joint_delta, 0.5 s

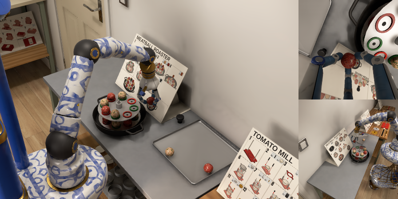R joints -38 39 -28 87 20 54 -90, 573 174 130, 10 1 -100, -8 100 0, 33, tips 0 -24 146, 23 13 146, -21 12 146. Torso joints 514. Base. Camera -262 -990 1235, 46 65 -61, 82 -58 0

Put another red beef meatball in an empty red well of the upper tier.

R394482497485472536628485t500509497i489494496m511494495
